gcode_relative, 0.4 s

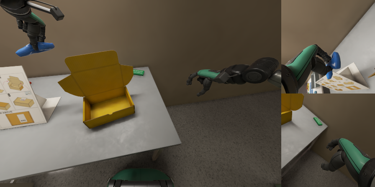R 496 -271 941, 10 10 -99, 94 32 13, 60, tips 15 10 124, 23 85 126, 6 84 125, -10 40 66, -22 39 59. L 565 425 1123, -11 48 -87, -97 -25 -1, 7, tips 14 -27 124, 24 -49 125, 7 -48 126, -10 -43 56, -22 -42 51. Base. Head 0 38. Camera 153 0 1269, 68 0 -73, 0 -100 0

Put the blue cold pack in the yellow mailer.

T2 G91 G1 X-68.2 Y-58.5 Z10.8 A-0.4 B-0.8 C0.2 S0.0
